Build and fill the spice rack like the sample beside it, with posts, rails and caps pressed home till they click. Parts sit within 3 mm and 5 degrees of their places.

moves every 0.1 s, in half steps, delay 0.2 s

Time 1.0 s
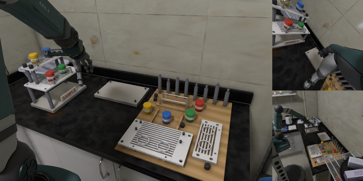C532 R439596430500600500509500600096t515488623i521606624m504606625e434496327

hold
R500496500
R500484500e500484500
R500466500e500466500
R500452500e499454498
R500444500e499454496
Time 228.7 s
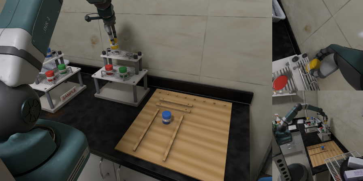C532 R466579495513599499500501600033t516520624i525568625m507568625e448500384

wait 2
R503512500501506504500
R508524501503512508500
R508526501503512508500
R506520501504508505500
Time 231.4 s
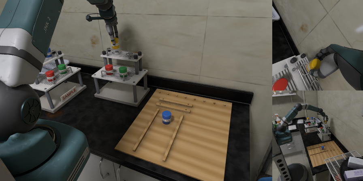C532 R468579495508600500508499600033t516520625i524568625m507568625e449499383

R498508497500504503500
R495514494499506506500
R495512494499506506500
R496504495
R499506496t502518496m499493498
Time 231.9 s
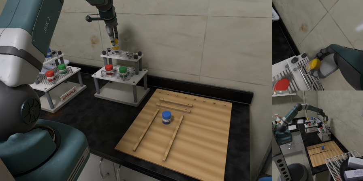C532 R467581495507600500510500600033t516520625i524568625m507568625e449500383

R499514498
R500522500
R500522500
R502514499
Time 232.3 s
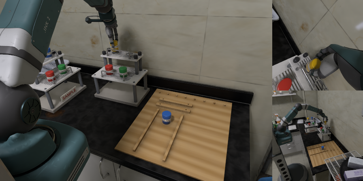C532 R466583494505600499512500599033t516520624i524568625m506568626e449500383

hold
hold
hold
R500502500t501509499i499496500m500496499
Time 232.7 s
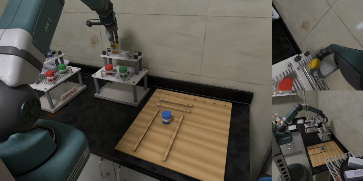C532 R467586494505600499512500599033t516520624i524568625m506568626e449501384

Rt500499500i500499500m500499500
R500498500t500498500i500502500m500502500
R500492500t500496500i500504500m500504500
R500478500t500491500i500512500m500513500
R502464496t500487499i500516499m500517499
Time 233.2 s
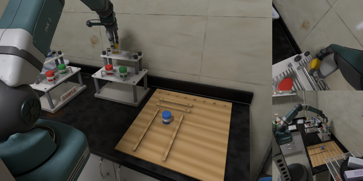C532 R467586494505600499511500599035t516518625i524569626m506569626e449501384

R511450485500502500500t499492499m500512499
R524444468500506500500t499497500i499506500
R542462442498510501500
R557486421500512500500
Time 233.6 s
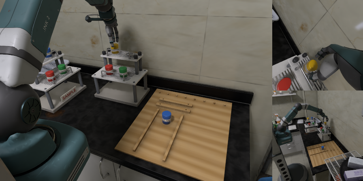C532 R467579493505600499512500599063t516507624i524585625m506585625e449498382

R565508413499512498500
R565518413499514498500
R565524413497514500500
R565524413499516498500
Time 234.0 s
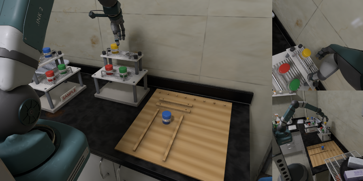C532 R476575481505600499519500598064t515507624i524587626m506586625e451488371

R567524412499516498500
R567524412499516498500
R567524412497518500500
R568524413497518500500
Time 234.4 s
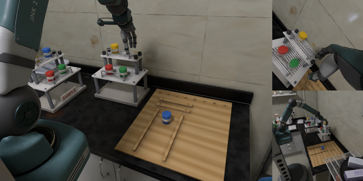C532 R490580460506600499530500595064t515507624i524586626m506586625e454482362

R568524410499518498500
R568524410499520498500
R568524410500520500500
R567528412499520498500
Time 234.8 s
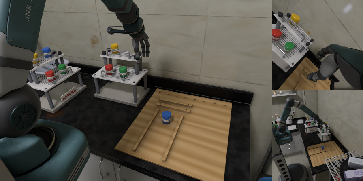C532 R504585442506600497542500591064t515507624i524586626m506586625e457479355

R565538416497520500500
R561550421497520500500
R550570433499516498500
R539586449499512498500
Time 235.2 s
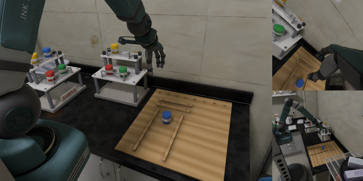C532 R515590426506600497553500585064t515507624i524586626m506586625e462478350

R526598468
R514606482500504500500
R506602491500502500500
R502590496
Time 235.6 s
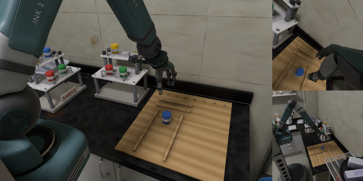C532 R524608414505600495562501578064t515507624i524586626m506586625e471484354

R502572499
R500552500
R500528500
hold
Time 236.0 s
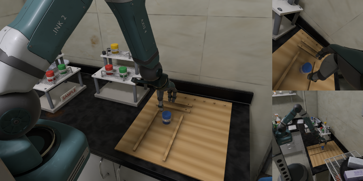C532 R525626413505600495563501578064t515507624i524586626m506586625e480495363

hold
hold
hold
R501512502t500506500i500496500m500495500
R503526500
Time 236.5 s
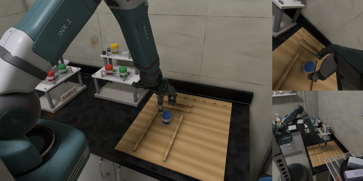C532 R525631413505600495563501578064t515507624i524586626m506586625e482498365

R503534500i500496500m500495500
R501532502t500504500i500495500m500495500
R500526500t500504500m500495500
R500518500t500504500i500495500m500495500
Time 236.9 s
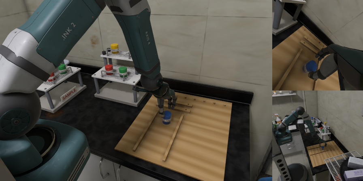C532 R526636413505600495563501578054t515513624i524582626m506581625e484501366

R500510500t500504500i500495500m500495500
Rt500504500i500495500m500495500
Rt500504500i500494500m500495500
Rt500504500i500494500m500495500
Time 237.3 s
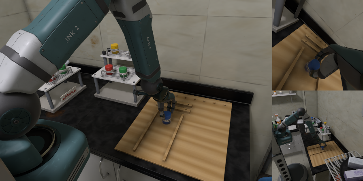C532 R526639413505600495563501578042t515517624i524576626m506574625e486504368

Rt500504500i500494500m500495500
Rt500502500i500498500m500499500
Rt501509498i500497499m500498499
Rt501516497i499494498m500495498
R500498500t501517497i499492498m500493498
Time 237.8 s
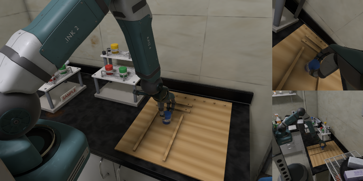C532 R526639413505600495563501578036t515519625i524570626m506570626e486504368

R500490500t501516497i499490498m500491498
R500476500
R500456500
R500436500t501516496
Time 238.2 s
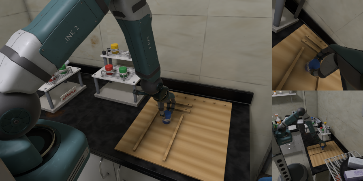C532 R525639413505600495563501578034t515521624i524571626m506570625e485504368

R497416502
R494400509500498500500
R488396521500494500500
R480402534500492500500
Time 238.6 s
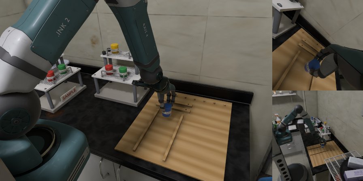C532 R525629413505600495563501578033t515521624i524570626m507569626e480495363

R471412551500488500500
R464422566500486500500
R458434575500484500500
R454444583500482500500
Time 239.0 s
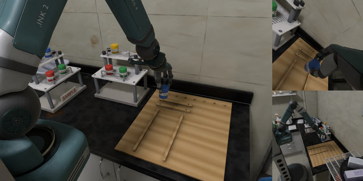C532 R522606420506600496558500581033t515521624i524570626m507569626e469484356

R451450585500482500500
R449450587500482500500
R449450587500484500500
R451450585500484500500
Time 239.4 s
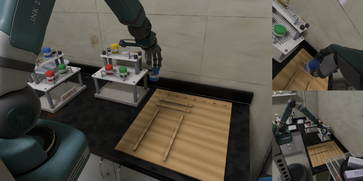C532 R513594436506600496548500588033t515521624i524570626m507569626e463482357

R449450587500484500500
R448450585500486500500
R448450585501486502500
R451450585500486500500
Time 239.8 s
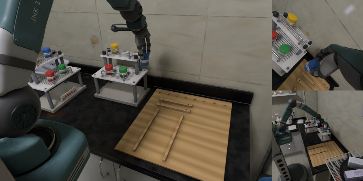C532 R503583454507600497537501593033t515521624i524570626m507569626e459483361

R451456585500486500500
R449462587503488500500
R455482577503490500500
R462504563500490500500
